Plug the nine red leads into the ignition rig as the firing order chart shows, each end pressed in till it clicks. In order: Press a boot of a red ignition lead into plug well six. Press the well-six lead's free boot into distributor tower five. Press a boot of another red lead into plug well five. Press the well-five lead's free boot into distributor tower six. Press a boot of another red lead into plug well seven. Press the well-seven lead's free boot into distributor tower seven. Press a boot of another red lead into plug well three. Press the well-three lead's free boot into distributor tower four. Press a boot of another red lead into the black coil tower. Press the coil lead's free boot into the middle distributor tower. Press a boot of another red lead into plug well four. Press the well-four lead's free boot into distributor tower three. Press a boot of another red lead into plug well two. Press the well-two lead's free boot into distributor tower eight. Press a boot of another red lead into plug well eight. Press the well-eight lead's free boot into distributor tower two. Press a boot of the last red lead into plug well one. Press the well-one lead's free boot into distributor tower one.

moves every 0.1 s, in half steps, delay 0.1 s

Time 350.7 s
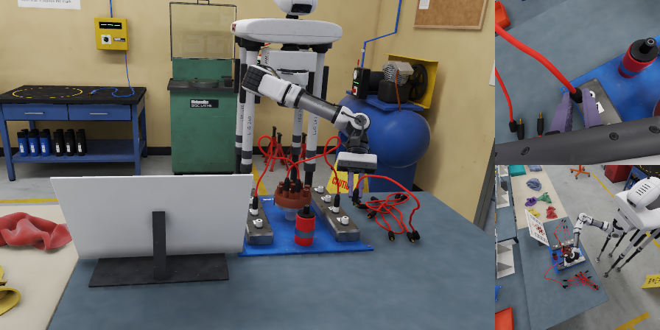C520 R581619511489576436401500517015e509548584

R486534499
R498516500498502500500
R500502500
hold
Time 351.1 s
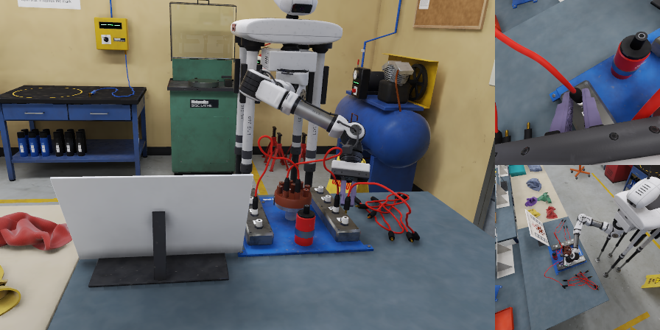C520 R577625510486574434402500521015e507551584

hold
R502508498500500498500
R502514496498500496500
R500518498
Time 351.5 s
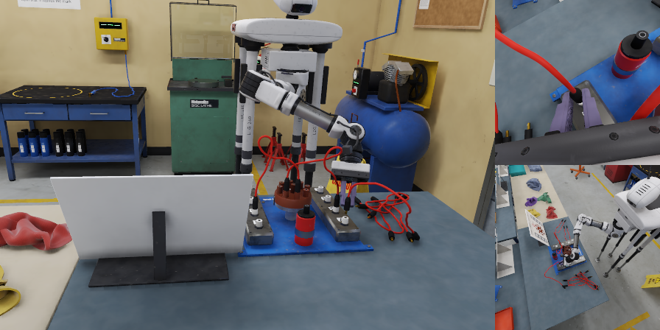C520 R578626510487574434402502521015e507553584

R500516500
R500514500e504502498
R500512500
hold
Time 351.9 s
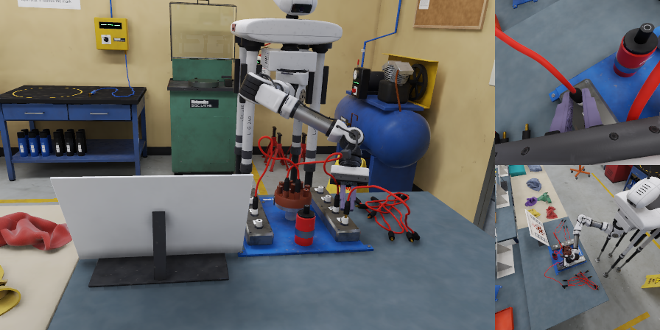C520 R577629510487573433402502521015e507554583

hold
hold
hold
R502510502
R502516502
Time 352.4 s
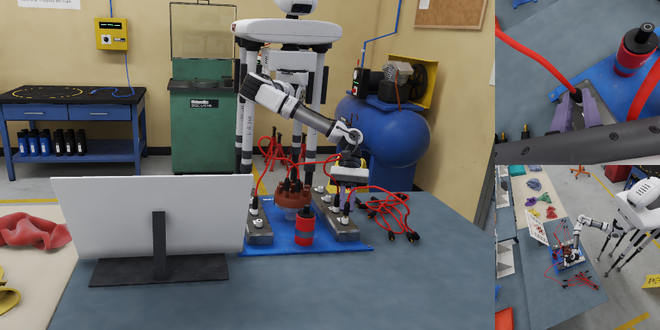C520 R577629510487573433402502521015e507554583

R502526500
R500530498
R500528498
R500524498
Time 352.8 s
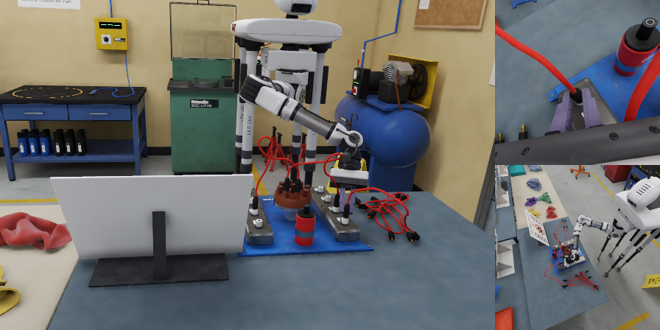C520 R577632510487573433402502521015e508557583

R502508500
R502498502
R502496502
hold
